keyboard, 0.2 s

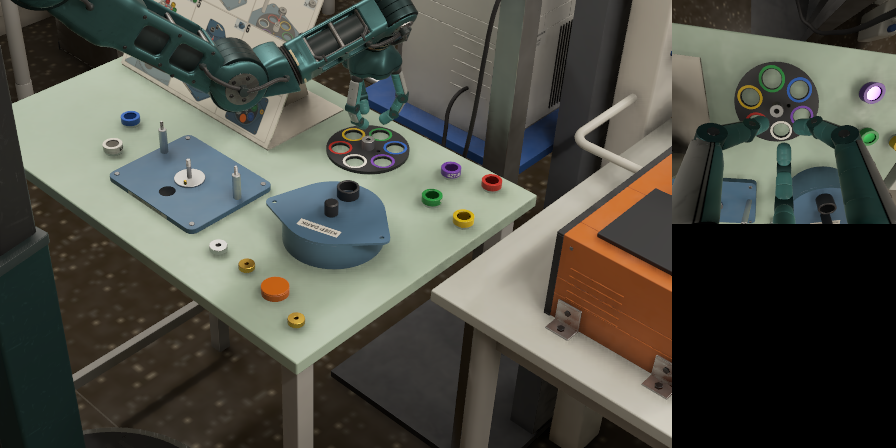R 73 1019 1618, 2 100 0, 38 -1 -92, 31, tips 0 -29 152, 18 11 151, -19 11 151. Base. Camera 1979, 1 61 79, 100 -1 0

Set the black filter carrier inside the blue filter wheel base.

> a1 f1 w4 q7 j1 x8 thumb 0 1 1 index 5 2 2 middle -5 2 2
